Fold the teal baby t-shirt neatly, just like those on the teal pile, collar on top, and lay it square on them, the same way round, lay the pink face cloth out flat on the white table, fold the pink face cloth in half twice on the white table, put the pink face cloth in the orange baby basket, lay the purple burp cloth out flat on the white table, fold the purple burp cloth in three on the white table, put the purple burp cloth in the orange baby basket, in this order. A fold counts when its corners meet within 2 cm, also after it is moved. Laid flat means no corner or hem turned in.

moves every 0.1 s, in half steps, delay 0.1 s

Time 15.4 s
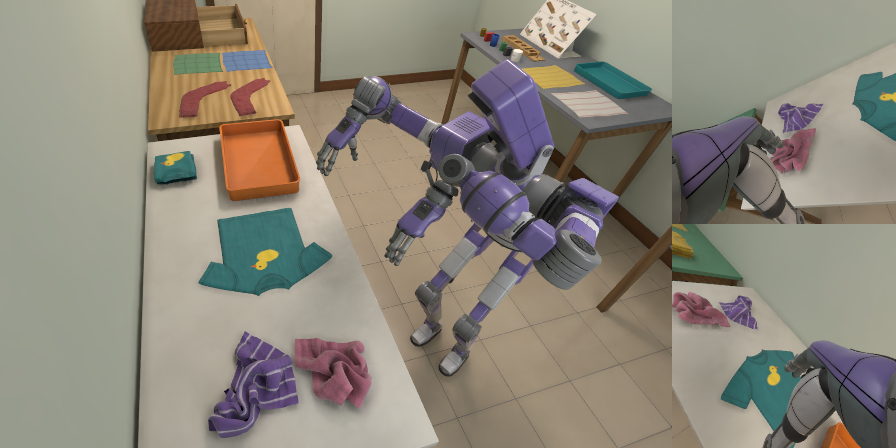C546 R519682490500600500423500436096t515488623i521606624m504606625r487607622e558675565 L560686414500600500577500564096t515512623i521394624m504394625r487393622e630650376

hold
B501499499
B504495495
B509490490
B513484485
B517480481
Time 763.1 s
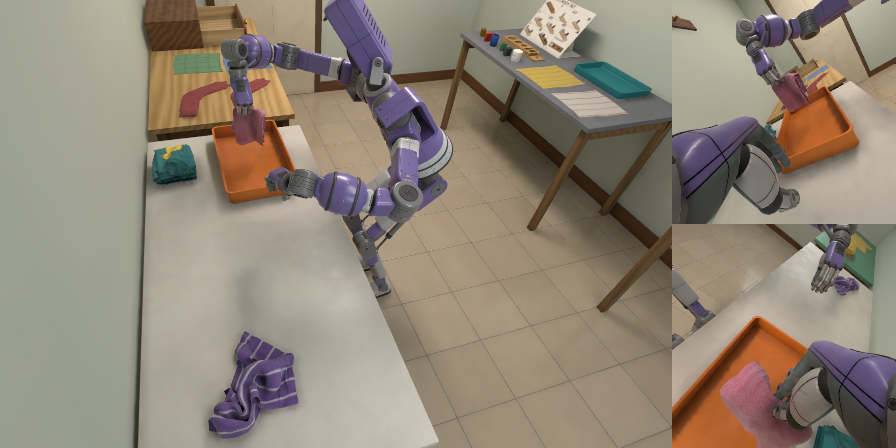C546 R432697585489594533528535411000t515536624i522549625m503548626r488547621e466669646 L472715493482595525555531422030t515476625i521431625m504430626r488430621e564690459

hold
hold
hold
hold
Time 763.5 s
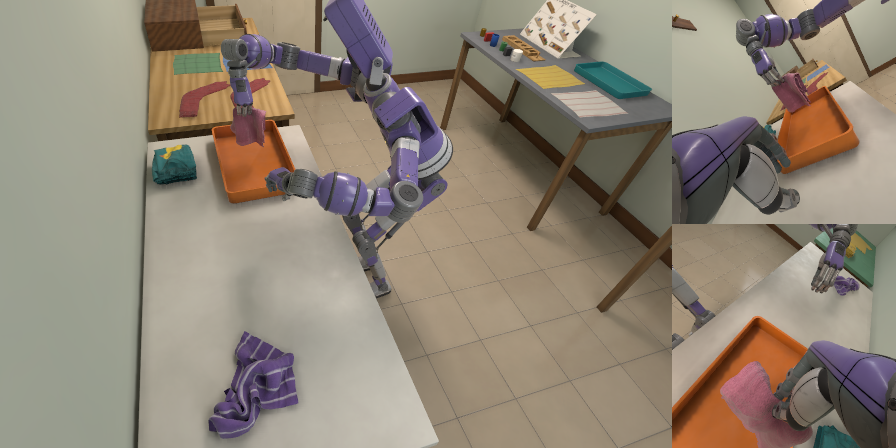C546 R432697585489594533528535411000t515536624i522549625m503548626r488547621e466669646 L472715493482595525555531422030t515476625i521431625m504430626r488430621e564690459

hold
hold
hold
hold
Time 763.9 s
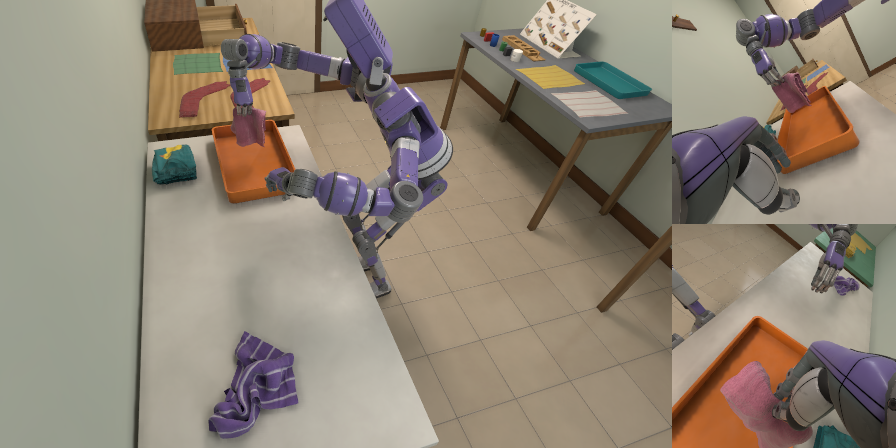C546 R432697585489594533528535411000t515536624i522549625m503548626r488547621e466669646 L472715493482595525555531422030t515476625i521431625m504430626r488430621e564690459

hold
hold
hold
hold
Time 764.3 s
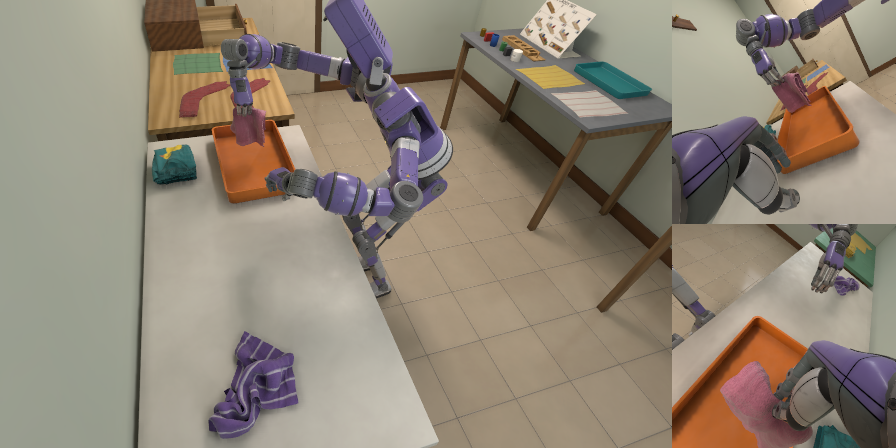C546 R432697585489594533528535411000t515536624i522549625m503548626r488547621e466669646 L472715493482595525555531422030t515476625i521431625m504430626r488430621e564690459

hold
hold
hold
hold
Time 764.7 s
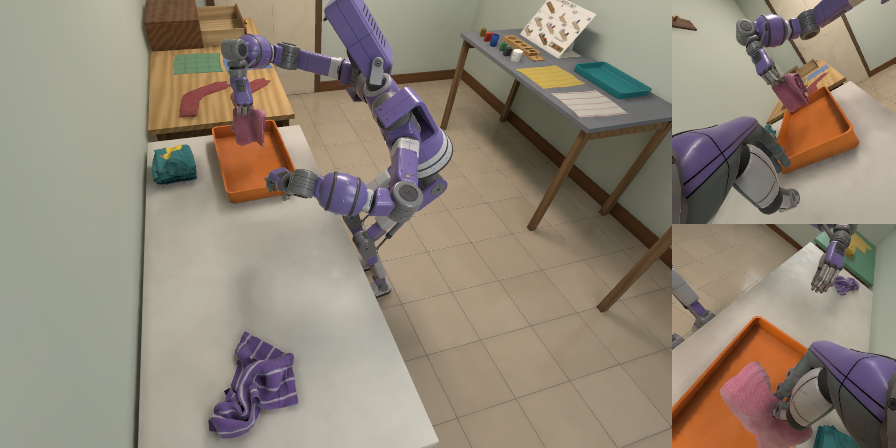C546 R432697585489594533528535411000t515536624i522549625m503548626r488547621e466669646 L472715493482595525555531422030t515476625i521431625m504430626r488430621e564690459

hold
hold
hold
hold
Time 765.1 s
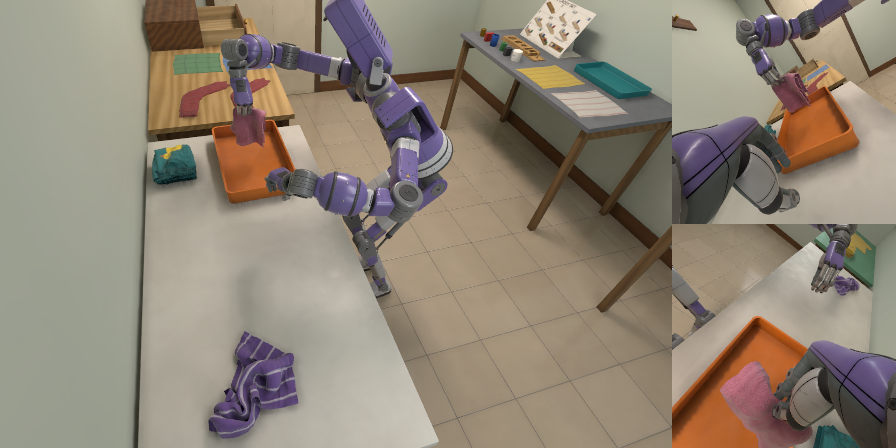C546 R432697585489594533528535411000t515536624i522549625m503548626r488547621e466669646 L472715493482595525555531422030t515476625i521431625m504430626r488430621e564690459

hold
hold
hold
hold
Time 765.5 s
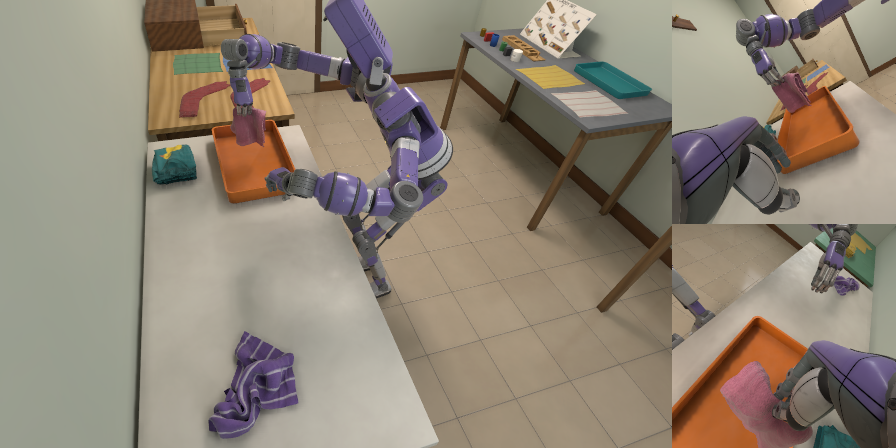C546 R432697585489594533528535411000t515536624i522549625m503548626r488547621e466669646 L472715493482595525555531422030t515476625i521431625m504430626r488430621e564690459

R498500506 L499500502
R497500512 L498500506
R493500522 L498498511
R490500527 L497498512498500499500
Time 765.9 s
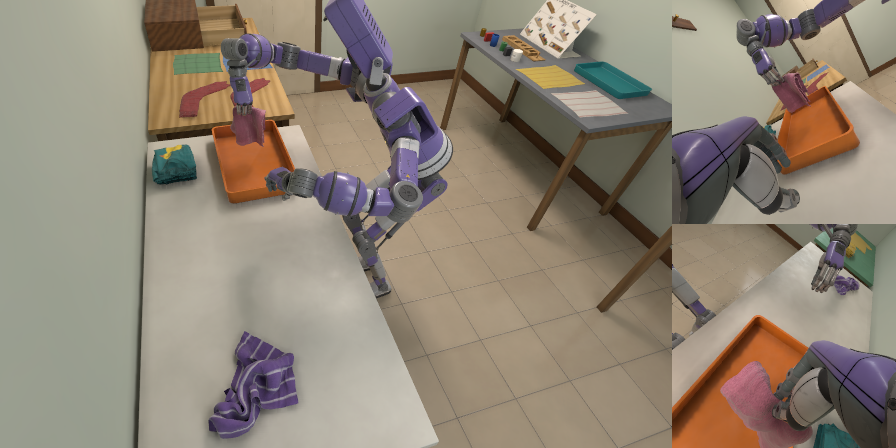C546 R432697587489594533528535410000t515536624i522549625m503548626r488547621e466669647 L472715494482595525555531422030t515476625i521431625m504430626r488430621e564691459

R488502533 L495498516
R488502537 L495498518
R488502540 L496498521498500499500
R488502540 L494498520
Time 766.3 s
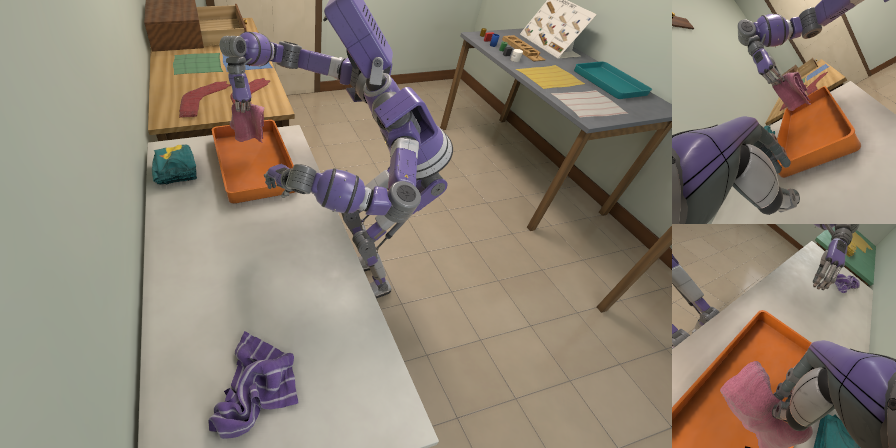C546 R429697594490594533528535410000t515536624i522549625m503548626r488547621e467670651 L471715497482596524555529422030t515476625i521431625m504430626r488430621e562691460

R487504539 L493498522498500499500
R487504539 L494498520
R488504537 L495496523498500499500
R489504538 L495496523
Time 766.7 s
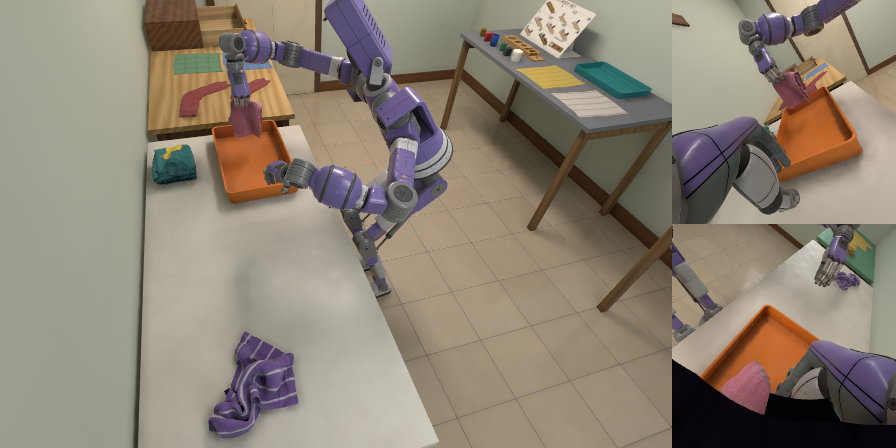C546 R427698602489594533528535410000t515536624i522549625m503548626r488547621e468670655 L470714501483596523556528422030t515476625i521431625m504430626r488430621e560691460

R488506540 L494496524498500499500
R488506540 L493498522
R487508542e509498520 L493498522498500499500
R486510543500500500500e509498520 L494498524
